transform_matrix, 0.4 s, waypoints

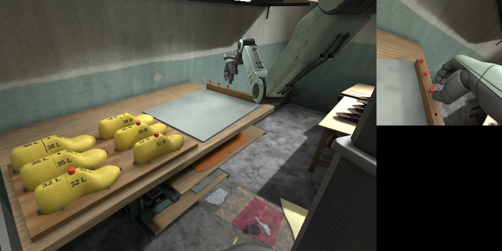R 806 -163 105, 14 -4 -99, 96 -22 15, 29, tips 19 32 149, 31 79 150, 8 80 150, -13 48 80. Base. Camera -256 448 444, 83 -28 -48, -31 -95 2
matrix: 0.220 0.965 0.143 0.806 0.975 -0.218 -0.035 -0.163 -0.003 0.147 -0.989 0.105; gripper: 0.029; thumb: 0.019 0.032 0.149; index: 0.031 0.079 0.150; middle: 0.008 0.080 0.150; ring: -0.013 0.048 0.080
base: 0.000 0.000 0.000

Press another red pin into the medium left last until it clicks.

matrix: 0.220 0.966 0.136 0.805 0.975 -0.219 -0.028 -0.161 0.003 0.139 -0.990 0.072; ring: -0.013 0.048 0.079
